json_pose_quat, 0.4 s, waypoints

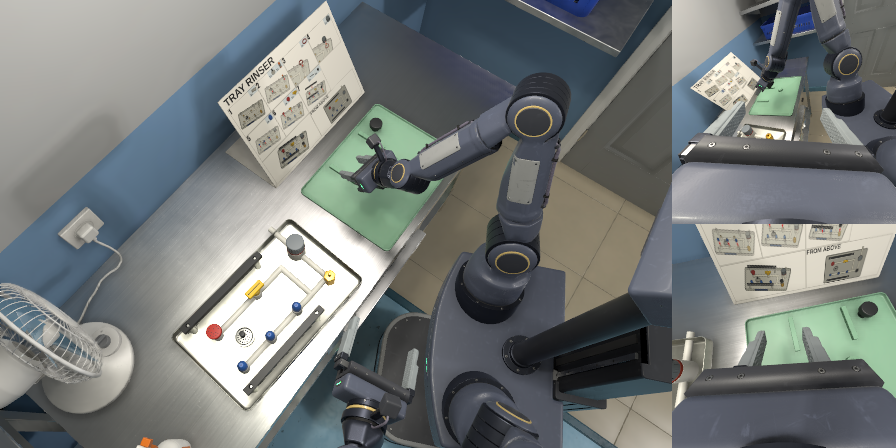R 449 -368 128, 61 -39 -69, -53 -85 0, 52. L 321 99 376, -9 -94 -33, -92 21 -34, 110. Camera 390 261 1217, 6 -39 -92, -98 -20 2
{"right": {"position": [0.449, -0.368, 0.128], "rotation": [0.110, 0.883, -0.256, 0.377], "gripper": 0.052}, "left": {"position": [0.321, 0.099, 0.376], "rotation": [0.349, 0.429, -0.695, 0.459], "gripper": 0.110}}

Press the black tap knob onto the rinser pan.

{"right": {"position": [0.427, -0.472, 0.128], "rotation": [0.171, 0.831, -0.388, 0.359]}, "left": {"rotation": [0.348, 0.429, -0.696, 0.459]}}
